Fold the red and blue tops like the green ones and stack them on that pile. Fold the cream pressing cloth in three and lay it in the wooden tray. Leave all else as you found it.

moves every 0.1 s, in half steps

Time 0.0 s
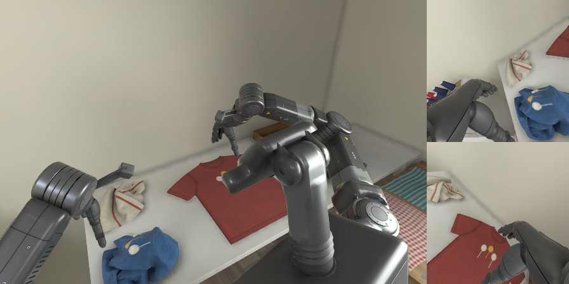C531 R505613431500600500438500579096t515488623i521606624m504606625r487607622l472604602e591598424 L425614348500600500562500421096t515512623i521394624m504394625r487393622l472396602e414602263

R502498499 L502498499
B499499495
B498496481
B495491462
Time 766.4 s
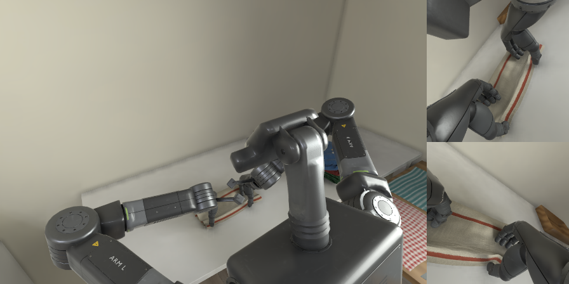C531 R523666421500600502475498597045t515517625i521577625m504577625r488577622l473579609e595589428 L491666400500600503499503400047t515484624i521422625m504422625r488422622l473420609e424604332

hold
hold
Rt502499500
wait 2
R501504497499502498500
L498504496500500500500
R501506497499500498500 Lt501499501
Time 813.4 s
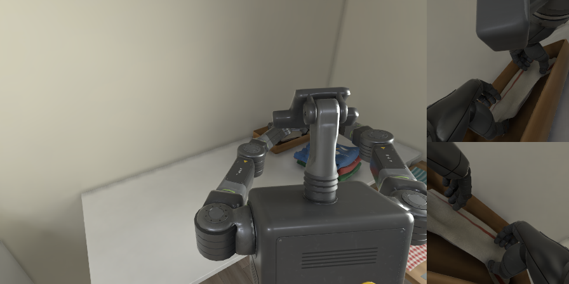C531 R610663541500595533468469590036t515522625i521573625m504573625r488573622l472575609e633618427 L576662526505591540489541409045t515483624i521423626m504423625r488423622l472421609e525622419

L497498495
R497498495
L497498495
Rt501498500
R498498496
hold
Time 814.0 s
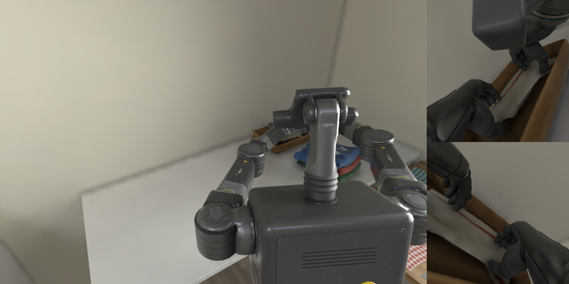C531 R610663541500595533468469590036t515522625i521573625m504573625r488573622l472575609e634617427 L576662526505591540489541409045t515483624i521423626m504423625r488423622l472421609e526622419

hold
hold
L495498496
Rt501498499
hold
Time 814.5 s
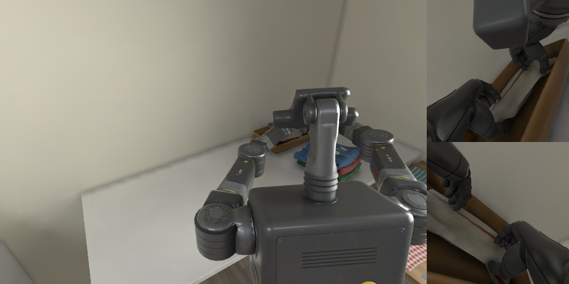C531 R610663541500595533468469590037t515521624i521573625m504573625r488573622l472575609e633617427 L576662527505591540489541409045t515483624i521423626m504423625r488423622l472421609e526622419

R498500496
hold
R497498495t501502500i500499500m500499500r500496500l500496500
Rt501508500i500496500m500498500r500495500l500495500 L497498495
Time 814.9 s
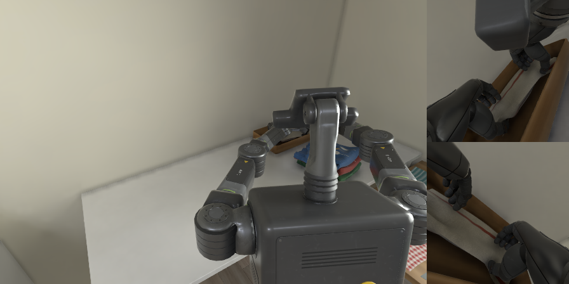C531 R610663541500595532468469590036t515522623i521572625m504573625r488571622l472573609e633618427 L576662527505591540489541409045t515483624i521423626m504423625r488423622l472421609e526622419

Rt501514498i500493499m500496499
Rm500496499r500497500l500497500
Rt499493501i500504500m500502500r500505500l500505500
Ri500506501
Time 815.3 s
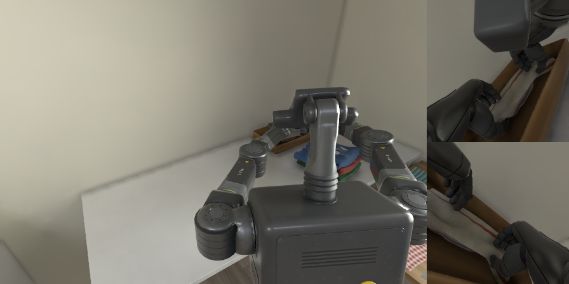C531 R610664541500595533468469590027t515528623i521569625m504571625r488570622l472573609e633618427 L576663527505591540489541409045t515483624i521423626m504423625r488423622l472421609e527622419

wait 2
L496498493
Rt500497501
hold
Rt500496501
hold
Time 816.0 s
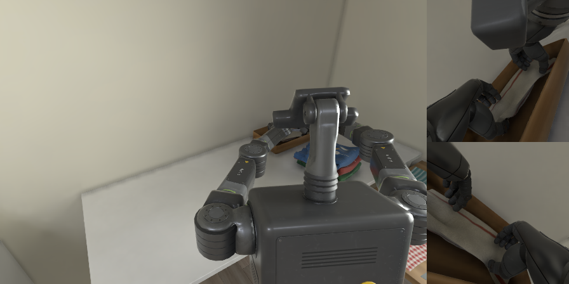C531 R610663541500595533469469590036t515522624i521572625m504573625r488573622l472576609e633618427 L576663527505591540489541409045t515483624i521423626m504423625r488423622l472421609e527622419

hold
Rt501496500
hold
Rt501496500 L496496493503500501500
L496496493504500500500
Rt501496501 L495498491
L496498493504500498500
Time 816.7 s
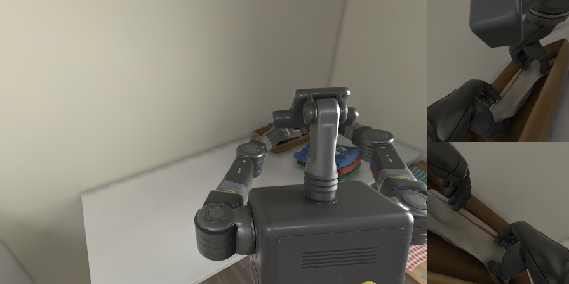C531 R610663541500595533469469590037t515521624i521572625m504573625r488573622l472576609e633618427 L576663526505591542489542410045t515483624i521423626m504423625r488423622l472421609e524622420

L496498493504502498500
hold
L497498495503500501500t499501500
hold
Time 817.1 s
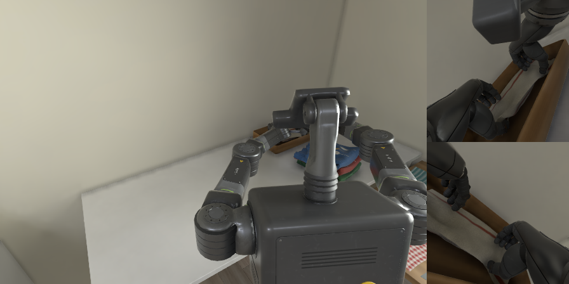C531 R610663541500595533468469590037t515521625i521572625m504573625r488573622l472576609e633617427 L576663526506590543489544411044t516483624i521423626m504423625r488423622l472421609e521622421

hold
Rt500496500
Lt500501501
hold
Lt500502501
Rt500497500 L497498495
R498500496 L496498493
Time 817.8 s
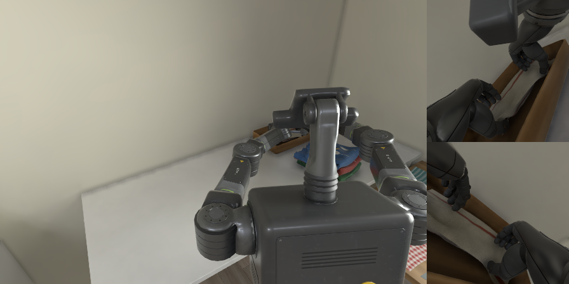C531 R610663541500595533468469590038t515520624i521572625m504573625r488573622l472576609e633618427 L576662526505590544489544411044t515482625i521423626m504423625r488423622l472421609e521622421

Rt500498500 L497500490
Rt500498501 L498500488t500503500
R498500496 L499498485
Rt500499501 L499498485t500505500
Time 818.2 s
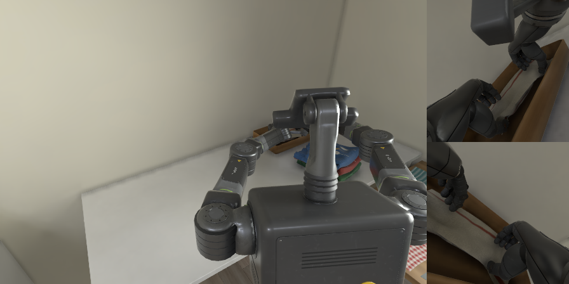C531 R610663541500595533469469590038t515520625i521572625m504573625r488573622l472576609e633618427 L576663524505590544489544411043t515481625i521423626m504423625r488423622l472421609e518622422

R496500497 L499500485499500498500
L499500485
R497502499 L500500484
L500500484498500501500t500505500e492512502
